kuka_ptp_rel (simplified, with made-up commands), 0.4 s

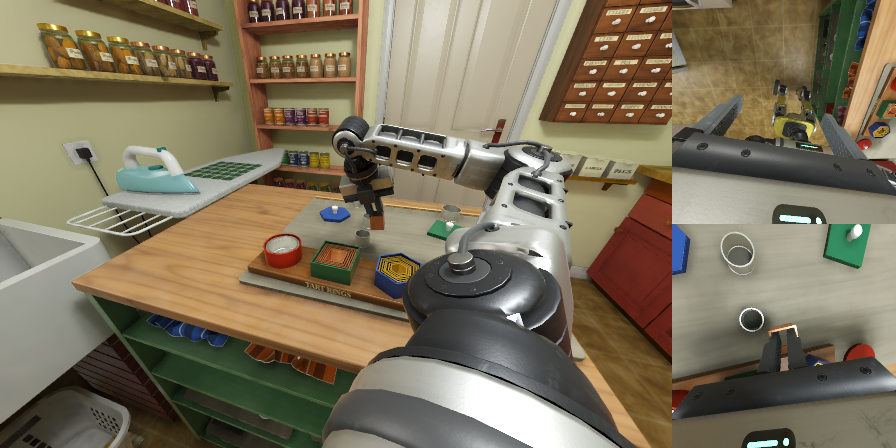R joints 63 103 -53 112 -101 112 77, 253 -557 128, -19 -37 -91, -92 -26 30, 10. L joints 167 10 -147 58 -18 115 -156, 366 169 456, 0 0 -100, 0 -100 0, 110. Torso joints 462. Base. Head -59 30. Camera 86 -78 386, 44 -75 -49, -86 -51 0

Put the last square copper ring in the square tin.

R: PTP_REL {A1 -21.07, A2 -3.73, A3 21.76, A4 4.25, A5 4.95, A6 2.71, A7 12.00}
R: GRIP(11.9)
L: PTP_REL {A1 -0.05, A2 0.00, A3 -0.01, A4 -0.08, A5 -0.02, A6 0.03, A7 -0.04}
